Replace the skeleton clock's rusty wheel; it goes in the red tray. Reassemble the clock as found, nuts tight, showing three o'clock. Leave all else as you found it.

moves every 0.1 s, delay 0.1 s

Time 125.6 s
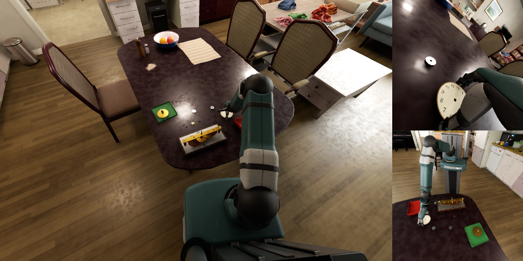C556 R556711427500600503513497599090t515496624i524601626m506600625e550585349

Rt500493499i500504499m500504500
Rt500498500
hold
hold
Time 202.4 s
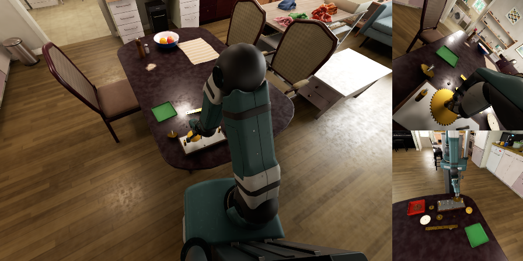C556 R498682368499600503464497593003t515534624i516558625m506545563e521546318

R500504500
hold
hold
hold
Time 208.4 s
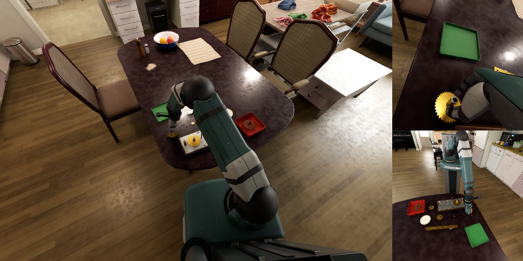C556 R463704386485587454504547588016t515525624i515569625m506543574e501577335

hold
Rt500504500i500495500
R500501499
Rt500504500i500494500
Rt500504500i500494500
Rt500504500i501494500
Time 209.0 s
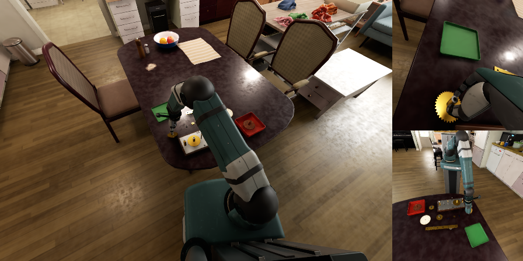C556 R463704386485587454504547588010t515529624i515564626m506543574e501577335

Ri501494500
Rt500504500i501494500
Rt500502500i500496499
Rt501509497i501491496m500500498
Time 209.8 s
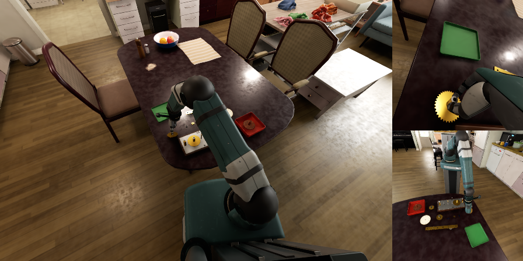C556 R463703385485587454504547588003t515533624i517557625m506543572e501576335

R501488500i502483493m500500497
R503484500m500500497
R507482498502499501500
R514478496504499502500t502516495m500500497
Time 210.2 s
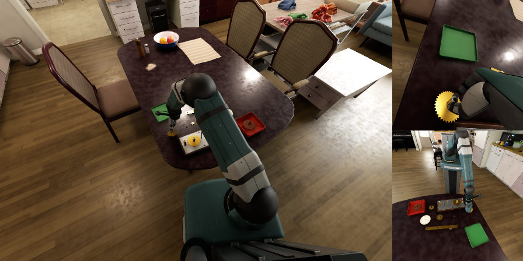C556 R463699385485587454504547588003t515533624i516557625m507544568e502573334

R521475494506499502500
R529471492508500503500m500500497
R536469489510500504500
R540469488512500503500
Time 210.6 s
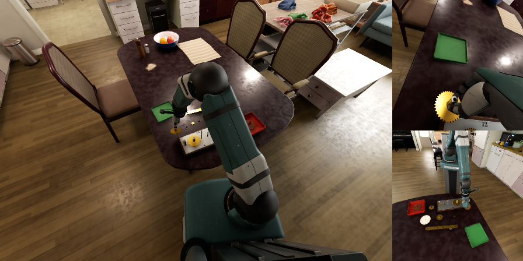C556 R472688383483591462502539592003t515533624i516557625m507544565e509560328

R542470487513500503500i503484494m500501498
R543472487513501502500
R542475488513501501500
R540480489512501501500
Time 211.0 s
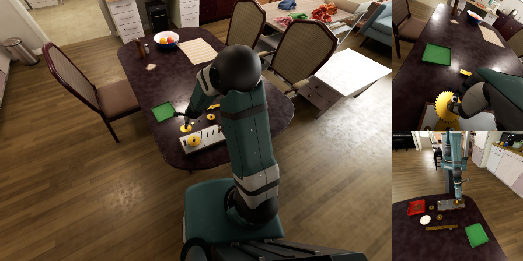C556 R489676378478595480501521598003t515533624i516557625m507545563e521545317

R536484489511502500500
R531489491510502500500
R525495493508502499500
R518502495505502499500
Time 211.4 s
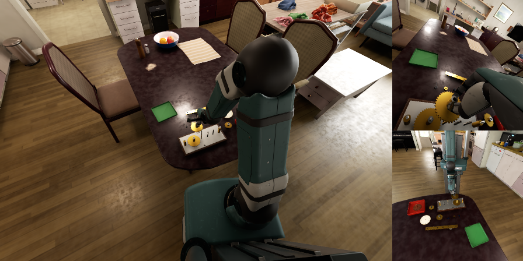C556 R504669374477597498504503600003t515533624i517557626m507545562e529538309

R512506497503501499500
R506505499
hold
hold
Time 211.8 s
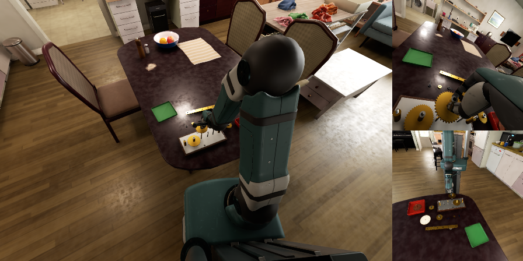C556 R509670372478598503505498600003t515533624i517557626m507545562e530539310

hold
R501502500
R501505500501501501500
R500505500
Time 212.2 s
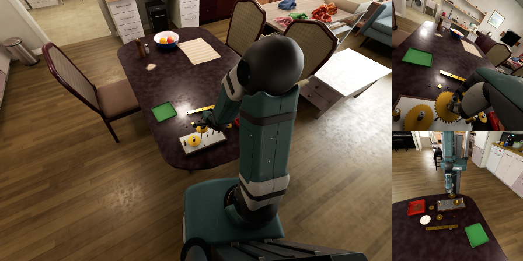C556 R509671373478598503505498600003t515533624i517557626m507545562e530539310

R500504500500500500500
R500504500
R500504500
hold
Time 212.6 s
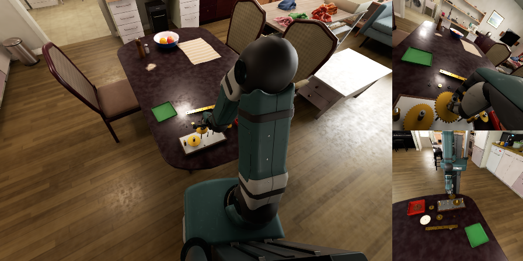C556 R510673373478597504505497600003t515533624i517557626m507545562e530540313

hold
hold
R500503500
R500506500
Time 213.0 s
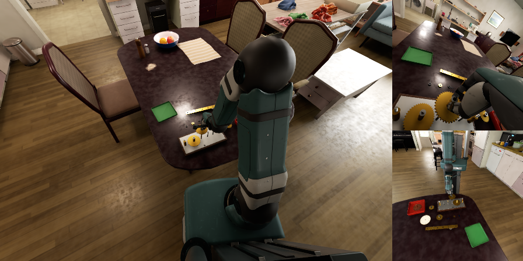C556 R509674373478597504505497600003t515533624i517557626m507545562e530541313

R500505500
R500503500
R500502500
R500502500
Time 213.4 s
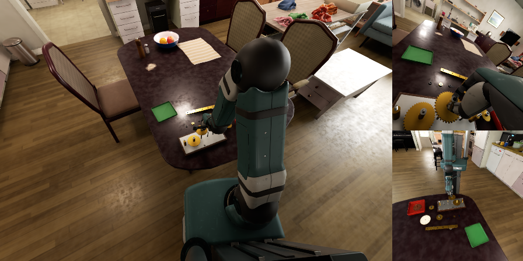C556 R509676373478597504505497600003t515533624i517557626m507545562e529542315

hold
hold
R498500499500499500500
R496499498
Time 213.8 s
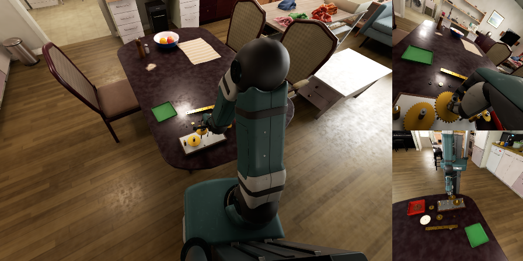C556 R509676373478597504505497600003t516533624i517557625m507545562e529543316

R499499496
R504499496500501500500
R506499499t503516495
R505500502500502500500
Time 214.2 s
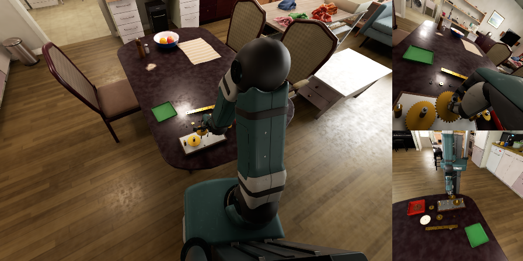C556 R510676371478597504505497600003t515533624i517558626m507545562e529542315

R503500505
R500500506
R496500505500499500500
R494499502500498500500
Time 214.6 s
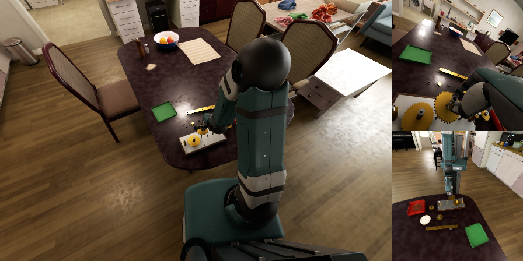C556 R510676373478597504507497600003t517533624i517557626m507545562e530543316

R495499499
R497500497500499500500
R500500497
R503501499500501500500
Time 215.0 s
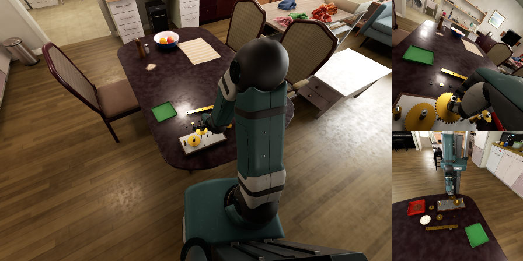C556 R508676373478597504505497600003t517533624i517558626m507545562e529543316

R503501500
hold
hold
R501505500
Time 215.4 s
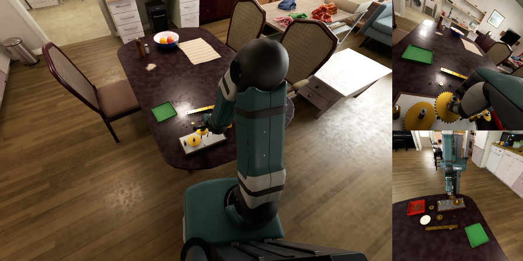C556 R509677373478597504505497600003t517533624i517558626m507545562e529543316

R501512500
R500515500
R500514500
R500514499
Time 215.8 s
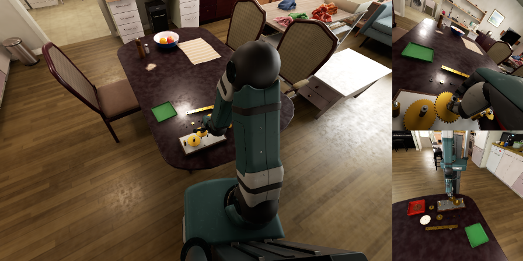C556 R510682373478597504505497600003t517533624i517558626m507545562e528546320

R500514500
R500514500
R500514500
R500514500
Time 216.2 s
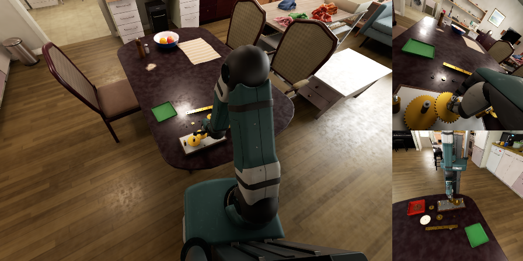C556 R510688373478597504505497600003t517533624i517558626m507545562e527551326

R500514500
R500514500
R500514500
R500510500
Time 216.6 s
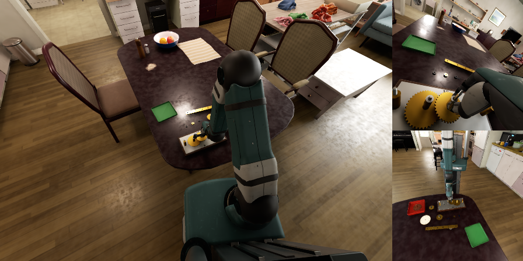C556 R509694373478597504505497600003t517533624i517558626m507545562e526556331

R500506500
hold
hold
hold
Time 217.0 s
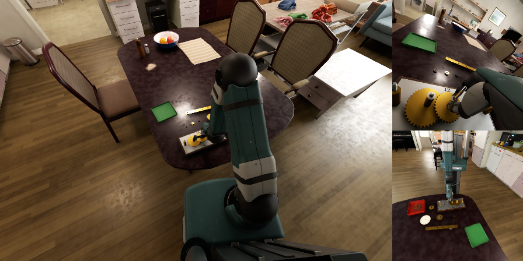C556 R509697373478597504505497600003t517533624i517557626m507545562e525559333

Rt500508497i501492497
Rt499500500i500499500
Rt500498500i500502500
Rt501496500i500504500
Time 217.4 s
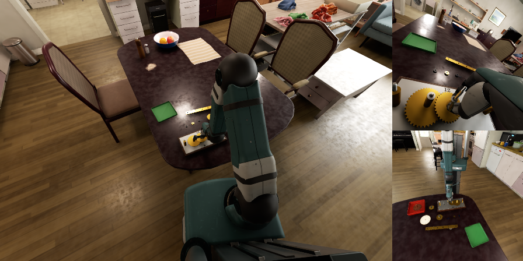C556 R509697373478597504505497600005t516532624i516559626m507545562e525559333

Rt500492500i499510500m500500502
Rt499492500i499510500m500499507
Rt499497500i499506500m500499505
Rm500499507
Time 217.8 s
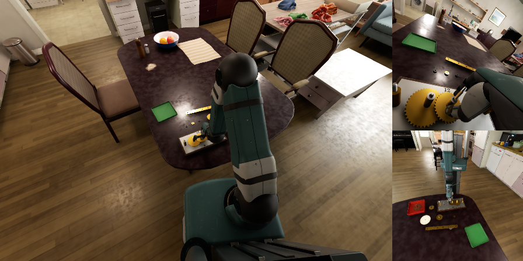C556 R509697373478597504505497600017t516524624i516568626m507544567e525559333

Rm500500502
Rm500500502
R500496500m500500502
R500488500m500499503
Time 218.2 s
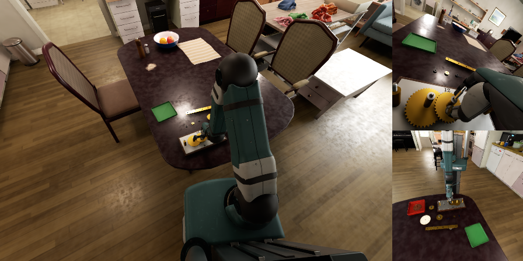C556 R509696373478597504505497600016t516525624i515569626m507543570e525559333

R500480499m499500502
R500475500m499500502
R500473500
R500472500
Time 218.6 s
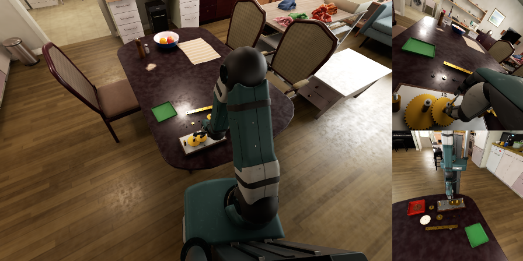C556 R509688373478597504506497600016t516525624i515569626m506543573e526553328

R500472501m500501501
R501473502
R505481511500500498500
R511492525500499496500
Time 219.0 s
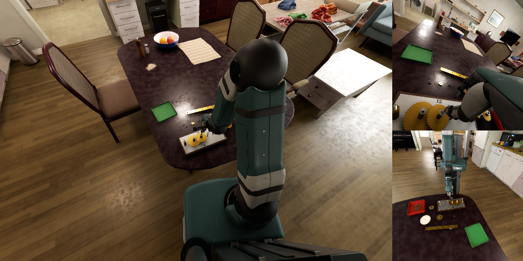C556 R510676374478597504506497600016t516525624i515569626m506543574e529543317

R516504537500499495500
R520513543500499494500
R521519544501498493500
R522521545501498493500
